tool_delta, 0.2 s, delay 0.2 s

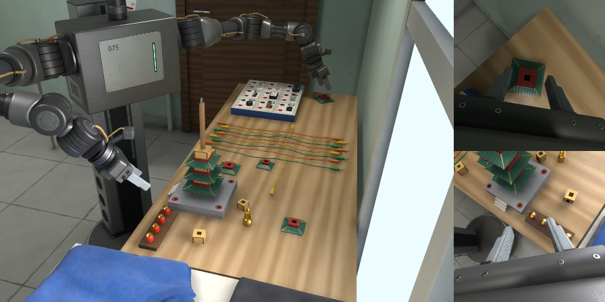R -223 606 876, 55 78 32, 50 0 -87, 57. L 468 690 1784, 47 87 16, 32 0 -95, 57. Base. Camera 762, 0 51 86, 100 -1 0

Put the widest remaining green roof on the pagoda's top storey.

R500500500 L503497502501501499500 B500500500
